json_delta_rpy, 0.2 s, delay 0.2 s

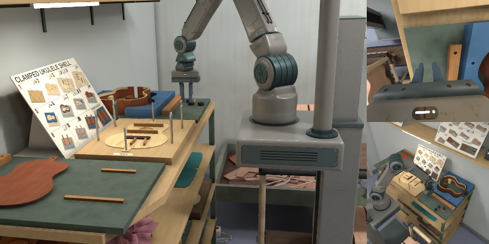R 410 -269 956, 0 0 -100, 100 0 0, 22. Base. Camera 81 1357 1346, 20 -94 -28, -98 -20 -4

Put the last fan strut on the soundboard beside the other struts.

{"arm": {"position": {"x": 0.6, "y": -45.3, "z": -4.4}}}
